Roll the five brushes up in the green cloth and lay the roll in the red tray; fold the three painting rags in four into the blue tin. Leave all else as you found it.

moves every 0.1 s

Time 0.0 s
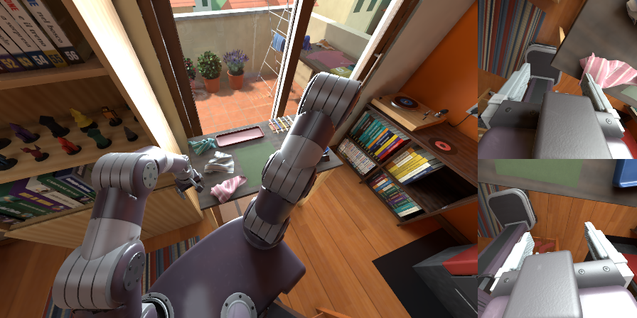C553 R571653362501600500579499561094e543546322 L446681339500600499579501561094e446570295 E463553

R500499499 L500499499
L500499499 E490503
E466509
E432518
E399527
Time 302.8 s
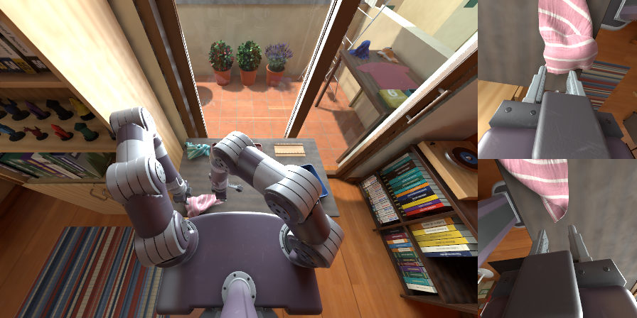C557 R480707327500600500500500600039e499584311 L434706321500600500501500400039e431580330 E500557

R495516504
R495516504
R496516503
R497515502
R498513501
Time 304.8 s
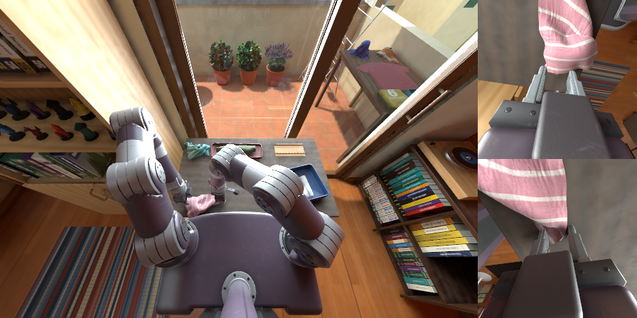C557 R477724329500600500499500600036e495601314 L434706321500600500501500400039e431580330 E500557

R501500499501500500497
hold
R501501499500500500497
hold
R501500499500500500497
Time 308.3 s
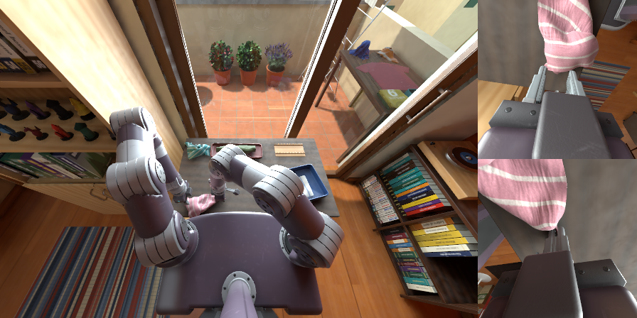C557 R477724329500600500500500600003e495601314 L434706321500600500501500400039e431580330 E500557

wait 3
R503497500 L502497501
R504494502 L504494503
R505492503 L505493504
R505491503 L506493503
R506491503 L506494503
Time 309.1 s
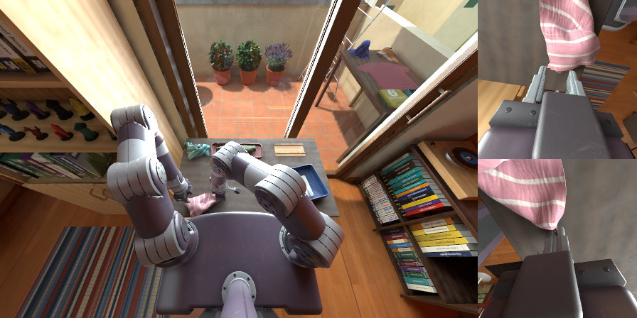C557 R479721330500600500500500600003e496598314 L436704323500600500501500400039e434577330 E500557

R507492504 L506494504
R510495507 L508496505
R512497509 L510497507
R514498511 L512498509
R515498512 L513498509
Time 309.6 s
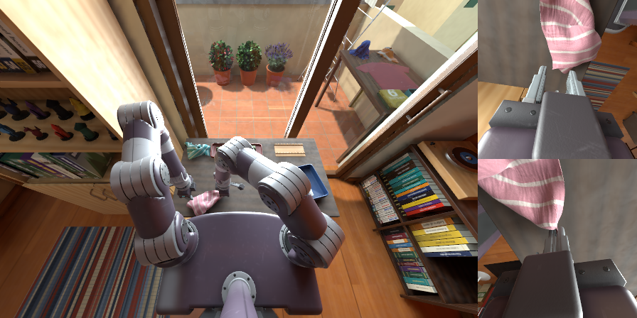C557 R484719335500600500500500600003e500596317 L440702326500600500501500400039e440575331 E500557

R516498513 L512499509
R516498512 L512499509
R516499512 L512499509
R516499512 L513498509
R516498513500500500500 L513498509
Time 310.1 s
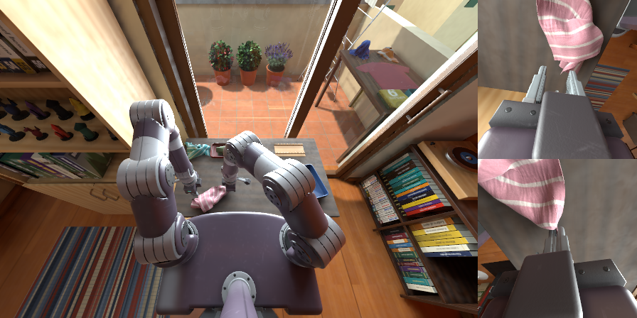C557 R492718342500600500500500600003e506596323 L446702331500600500501500400039e447575332 E500557

R516498513 L512498509
R516499512 L512499509
R515499512 L512499509
R515498512 L512498509
R516498512 L512498509
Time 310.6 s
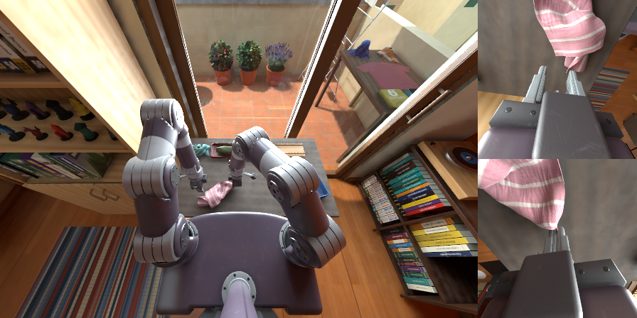C557 R499718349500600500500500600003e512596327 L452702337500600500501500400039e453575333 E500557

R516499512 L512498509
R516499512 L513499509
R515499512 L513499509
R515499512 L512498509
R515499512 L511498510
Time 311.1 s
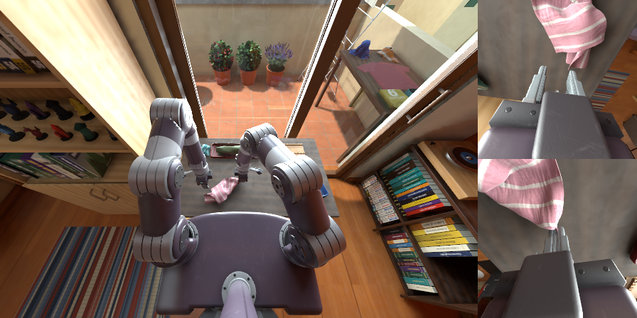C557 R507718356500600500500500600003e519596331 L458702342500600500501500400039e458575334 E500557

R516499512 L512498510
R516499512 L512498509
R515499512 L512499509
R515499512 L512499509
R516500511 L512499509
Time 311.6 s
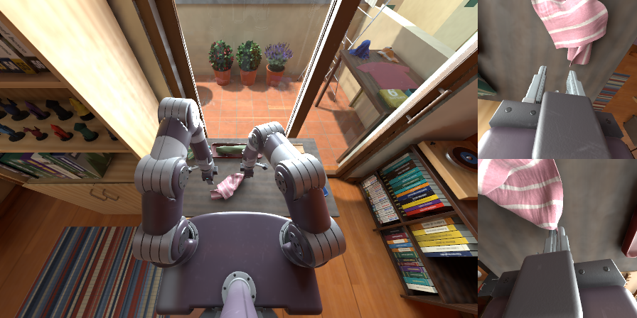C557 R515718362500600500500500600003e525597334 L464701347500600500501500400039e463575334 E500557

R515500511 L512498509
R515499512 L512498509
R515499512 L512498509
R515500511 L512499509
R515500512 L512499508
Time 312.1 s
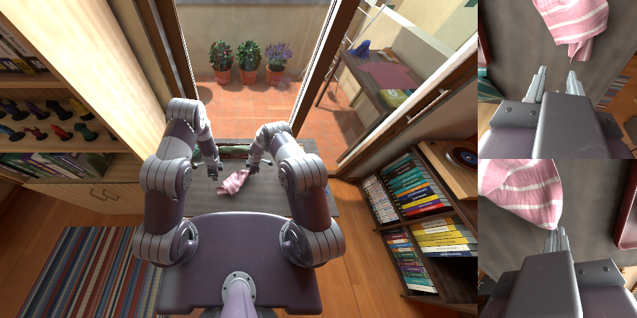C557 R523718369500600500500500600003e531599337 L470701352499600500501500400039e467576334 E500557

R515499512 L512498509
R515499512 L511498509
R515499512 L511499509
R515500511 L511499508
R515500512 L512498509
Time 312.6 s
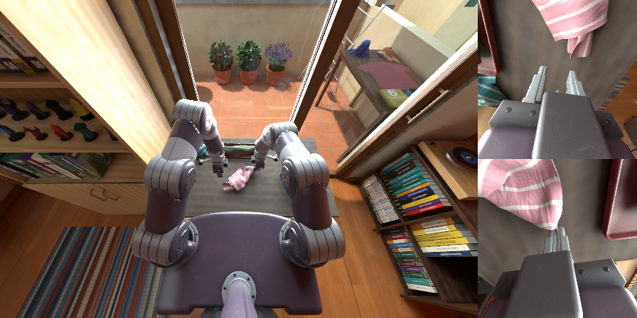C557 R531718376500600500500500600003e537601339 L476701358499600500501500400039e471577334 E500557

R514500510 L512498509
R512499509 L512499509
R508499506 L510499508
R504499503 L509499507
L506498505
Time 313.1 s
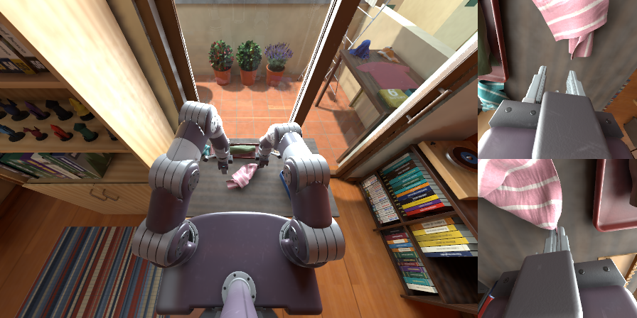C557 R536718380501600500500500600003e540603340 L482700362499600500501500400039e474579335 E500557

L503499502
R500499499 L501499500
hold
R500499499500500501500
hold
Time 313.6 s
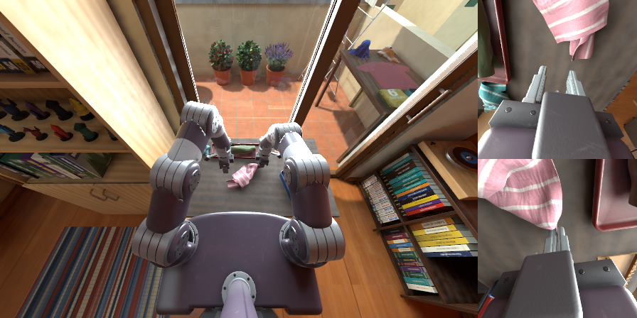C557 R536718380500600500500500600003e541603341 L483700363500600500501500400039e475579335 E500557

hold
hold
hold
R499499499 L499499499
hold
R499499499 L499499499
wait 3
L505504499500493500500
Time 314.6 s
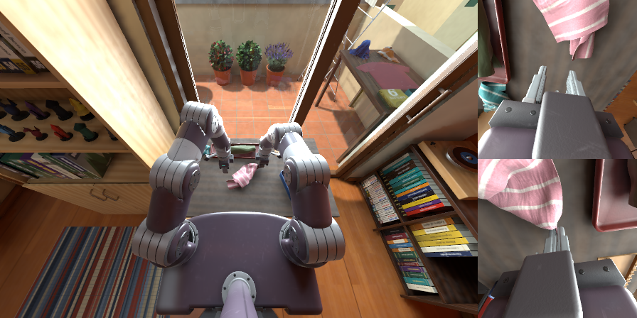C557 R536718380500600500500500600003e541604341 L482700363500600500502500400039e475579335 E500557

L510508499500486500500
L512510499500483500500
L512510499500483499500
L512510499500482499500
L512509499501482500500
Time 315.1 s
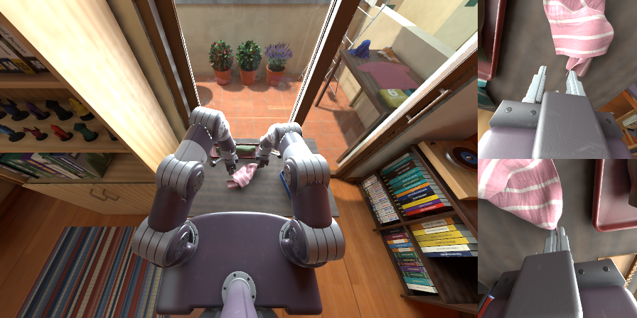C557 R536718380500600500500500600003e541603340 L489706363500600500533500406039e479585335 E500557

L513510499501482500500
L512510499500483500500
L511509499500484499500
L510507499500486499500
L507505499500490500500
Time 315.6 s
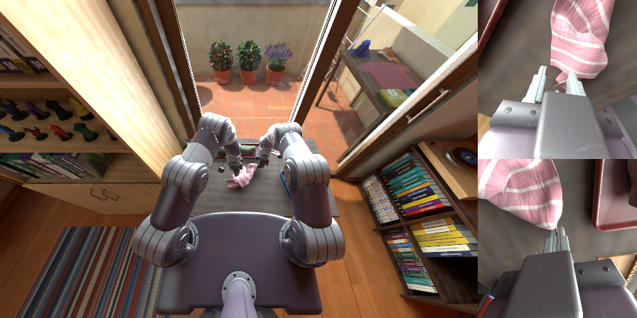C557 R536718380500600500500500600003e541603340 L494711363500600500559500419039e483590336 E500557

L504502499500495500500
hold
hold
hold
L500504500500499500493
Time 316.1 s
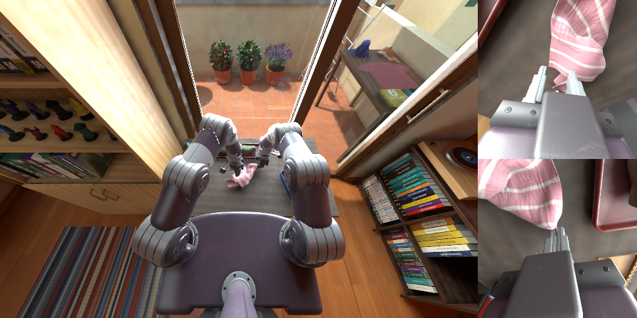C557 R536718380500600500500500600003e541603341 L495712363500600500561500421038e484591336 E500557

L501509500500498500500
L502511499500497500500
L502510500501497500500
L501510499
L501510499500498500500
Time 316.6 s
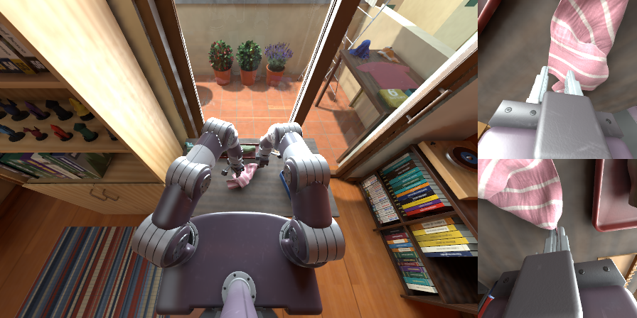C557 R536718380500600500500500600003e541603340 L496718364499600500564500423032e485596336 E500557

L501509499
L500508500
L500507500
L500507499
L500506499
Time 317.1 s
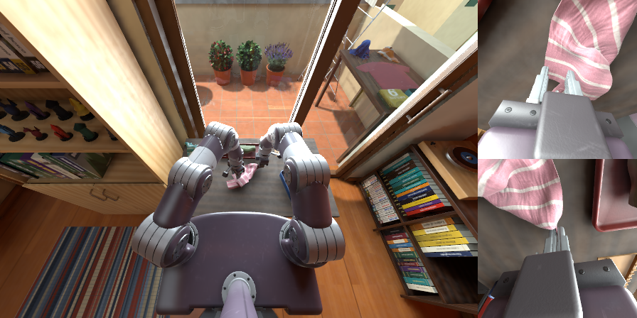C557 R536718380500600500500500600003e541603340 L497722364499600499565500424032e486601337 E500557

L499505499
L499503499
L500503499
L500503499
L499503499
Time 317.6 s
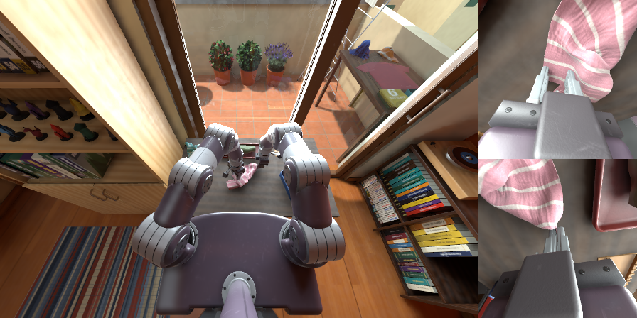C557 R536718380500600500500500600003e541604341 L497724364499600499565500424032e486603338 E500557

L499504499
L499505499
L499504499501500500500
hold
hold
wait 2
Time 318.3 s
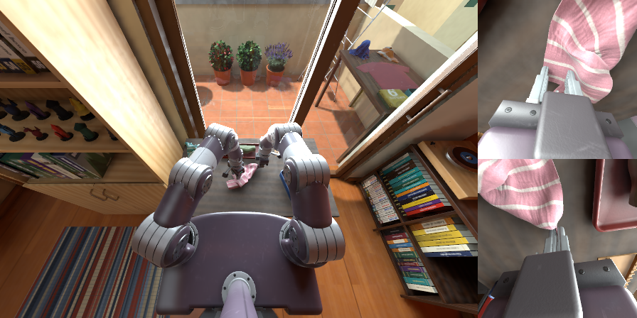C557 R536718380500600500500500600003e541604341 L497724364500600499565499424032e485603338 E500557

L499505499500500499500
L499505499499500498500
L499504499498500498500
L499504499498500498500
hold
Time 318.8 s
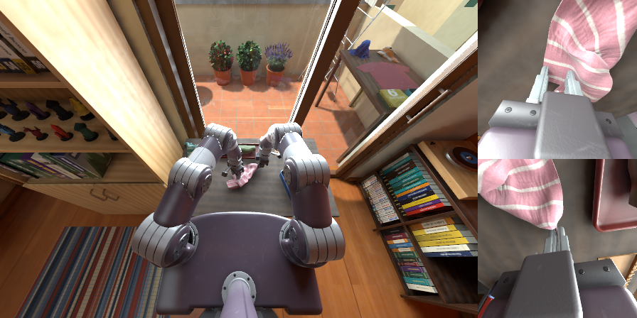C557 R536718380500600500500500600003e541604341 L497724364503600495565494424032e484604339 E500557

hold
hold
L499504499500500500497
L499504499500500500508
L499504498500500500497
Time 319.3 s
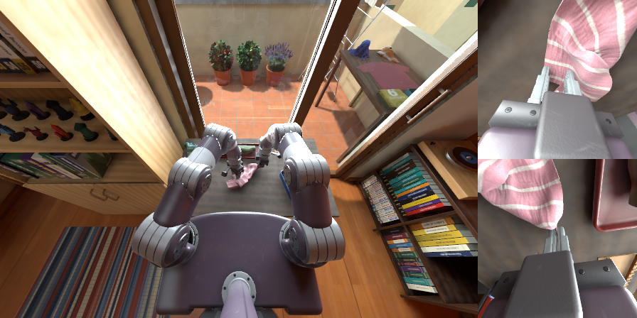C557 R536718380500600500500500600003e541604341 L497724364503600495565494424030e483604339 E500557

hold
L499504498500500500497
hold
L499504498500500500497
hold
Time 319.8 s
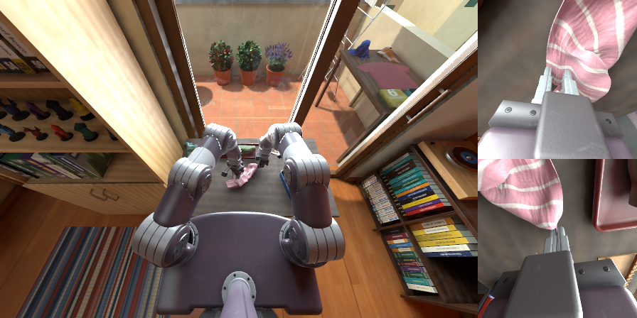C557 R536718380500600500500500600003e541604341 L497724364503600495565494424022e484604339 E500557

L499504498500500500497
hold
L499504498500500500497
hold
L499504499500500500497
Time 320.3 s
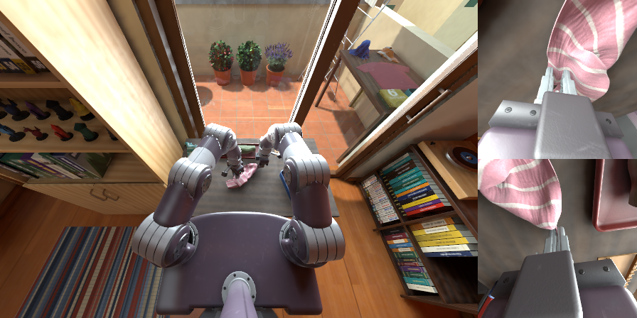C557 R536718380500600500500500600003e541604341 L497724364503600495565494424017e483604339 E500557

hold
L499504499501500500497
hold
L499504499500500500497
hold
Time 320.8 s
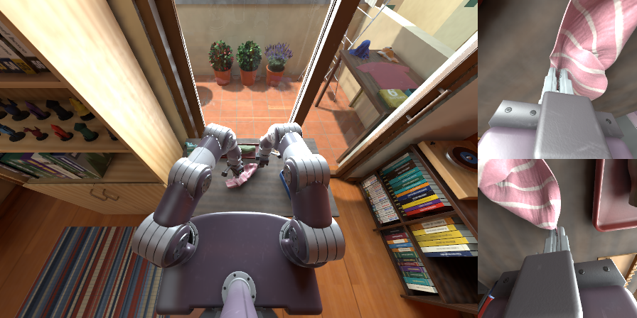C557 R536718380500600500500500600003e540604341 L497724364503600495565494425008e483604339 E500557

L499503499501501500497
hold
hold
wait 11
L499503499500500500497
hold
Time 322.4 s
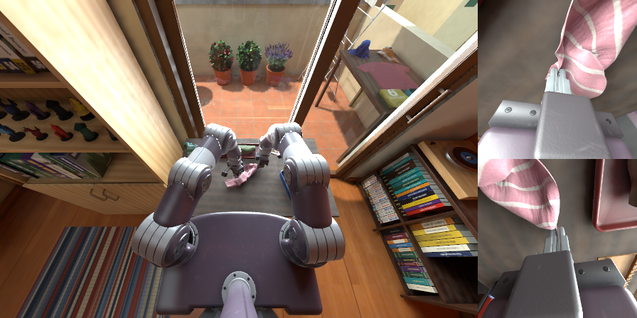C557 R536718380500600500500500600003e540604341 L497724364503600495565494424002e483604339 E500557

hold
L499503499501500500504
hold
hold
R500497499 L498499499501502501500
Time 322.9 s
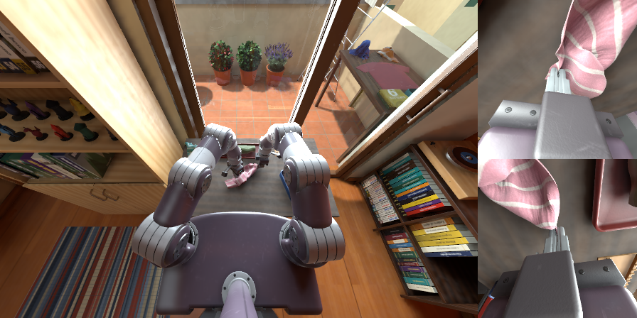C557 R536718380500600500500500600003e540604341 L497724364504600495565494424002e483604339 E500557

R500494499 L498494499502503501500
R500493499 L498490499503504501500
R500493497 L498487499503504502500
R501492497 L499486500502505502500
R501490498 L499485501501505502500
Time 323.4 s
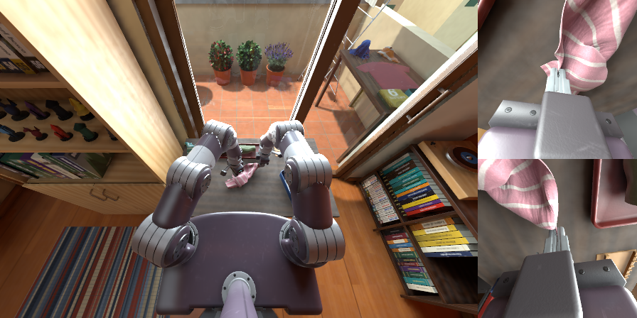C557 R536715380500600500500500600003e541600340 L496719364501600499560499420002e484598337 E500557

R501487499 L498482502501506501500
R501483499 L498479503501508500500
R501480498 L498477504500509500500
R500478498 L498476504500509500500
R501477499 L497476504500510500500
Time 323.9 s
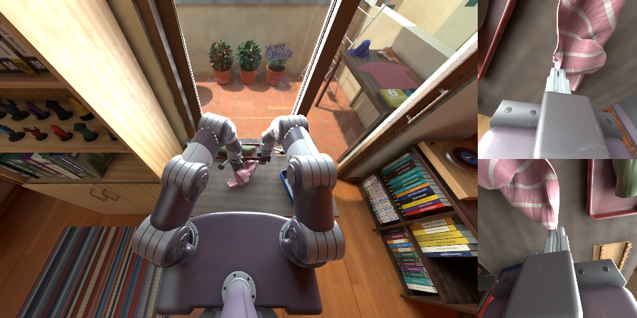C557 R537706379500600500500500600003e541593338 L495709366500600500548500412002e483589336 E500557

R501478499 L497476505500510500500
R501478498 L498476505500509501500
R501478498 L498476505500509501500
R501478498 L498476505500509500500
R501478499 L498476504500509500500
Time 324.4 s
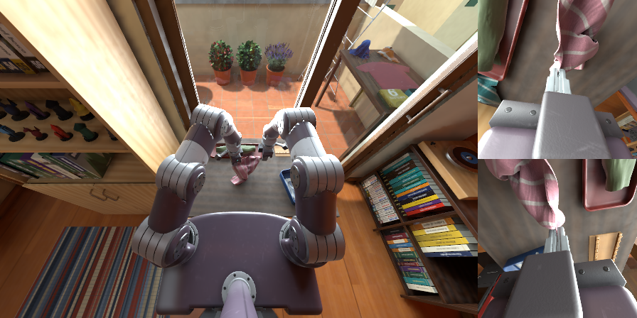C557 R538695379500600500500500600003e542583335 L494696369500600500532500405002e481580333 E500557

R500478499 L498477504500508500500
R500477499 L499477504500507500500
R501477499 L499477505500506500500
R501477499 L499477505500505500500
R501477499 L499477505500505500500
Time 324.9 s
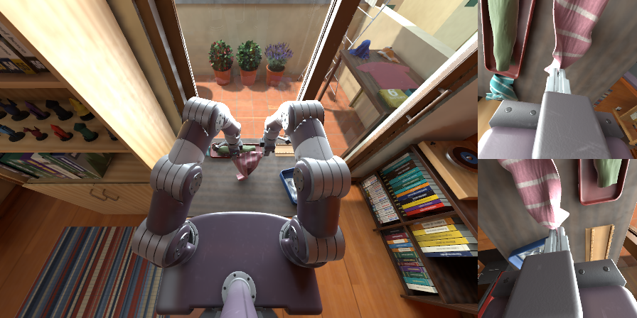C557 R538683379500600500500500600003e543575332 L494684372500600500520500402002e478573330 E500557

R500477499 L499477505500505500500
R500477499 L499477505500505500500
R501477499 L499478504500505500500
R501477499 L499478504500505500500
R501477499 L499477505500505500500
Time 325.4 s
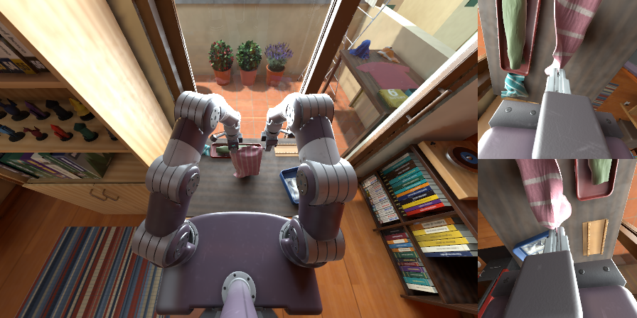C557 R539672379500600500500500600003e543567328 L493673375500600500511500401002e477567328 E500557

R501477499 L498477505500505501500
R501477499 L499478504500505501500
R500478499 L499479504500505500500
R500482499 L499482503500504500500
R500487499 L499487502500503500500
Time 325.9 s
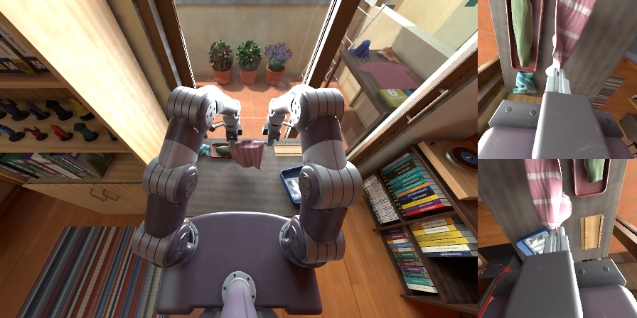C557 R539661379500600500500500600003e544561324 L493662378500600500502500400002e475562325 E500557

R500492499 L500492501
hold
hold
hold
hold
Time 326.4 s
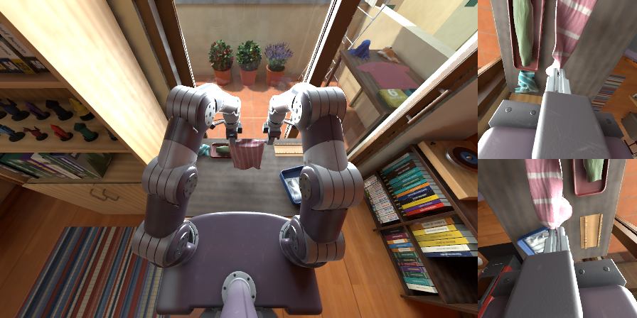C557 R539659379500600500500500600003e544560323 L493660378500600500501500400002e475562325 E500557

hold
L499499499
hold
hold
hold
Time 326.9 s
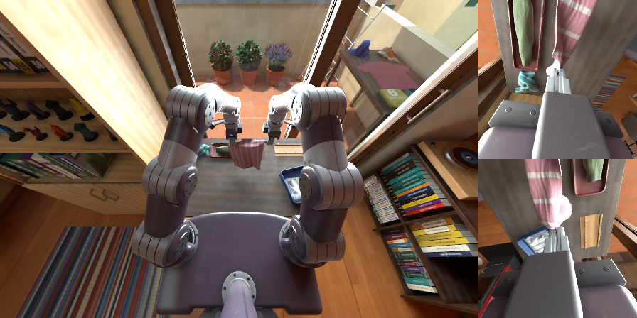C557 R539659379500600500500500600003e544560323 L493660378500600500501500400002e475562325 E500557

hold
hold
hold
hold
hold
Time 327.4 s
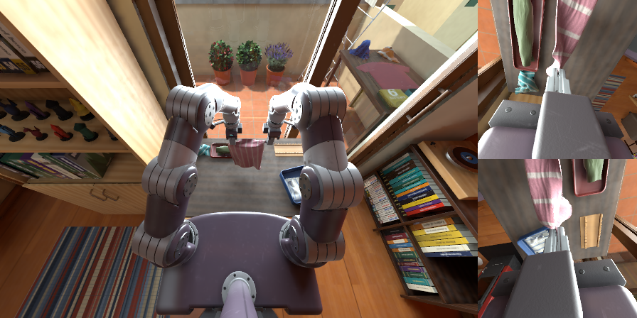C557 R539659379500600500500500600003e544560323 L493660378500600500501500400002e475562325 E500557

hold
hold
hold
hold
hold
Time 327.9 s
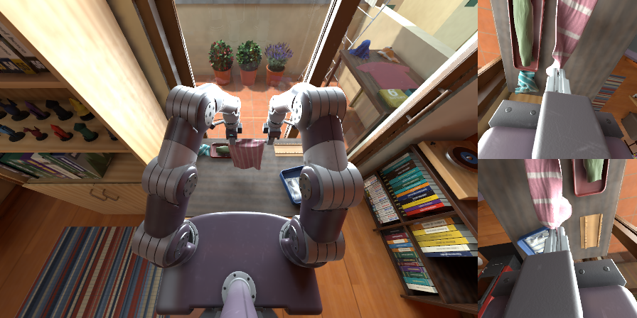C557 R539659379500600500500500600003e544560323 L493660378500600500501500400002e475562325 E500557

hold
hold
hold
hold
hold
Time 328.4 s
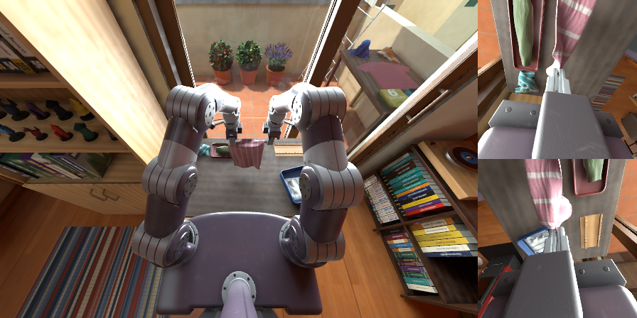C557 R539659379500600500500500600003e544560323 L493660378500600500501500400002e475562325 E500557

hold
hold
hold
hold
R502500502 L498500501
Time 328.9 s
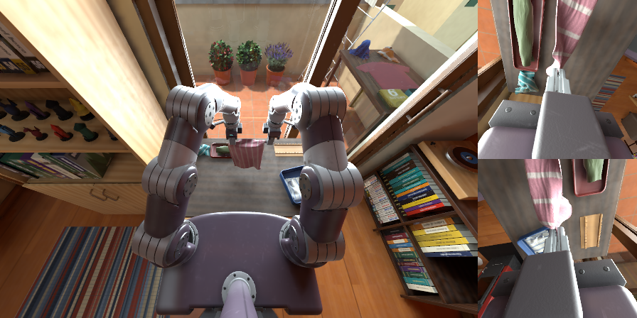C557 R540659379500600500500500600003e544560323 L493660378500600500501500400002e475562325 E500557

R504501504 L495501504
R505502505 L494502505
R505502505 L494502505
R505501505 L494502504
R505501504 L494501504
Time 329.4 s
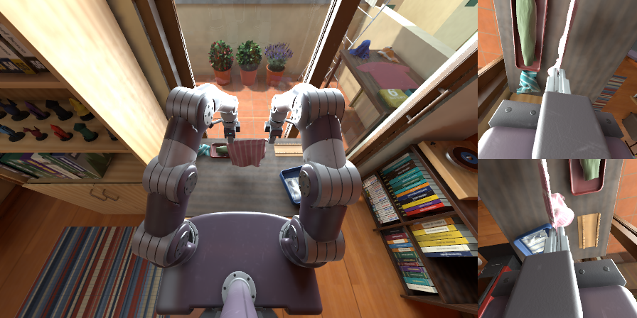C557 R542660382499600500500500600003e545562325 L491662381500600500501500400002e474564327 E500557

L495501502
R503499500
L496500498
hold
hold
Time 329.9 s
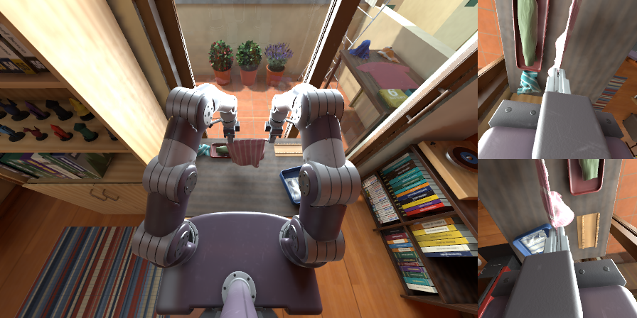C557 R542660383499600500500500600003e546563326 L490662382501600500501500400002e473564327 E500557

hold
hold
hold
hold
hold
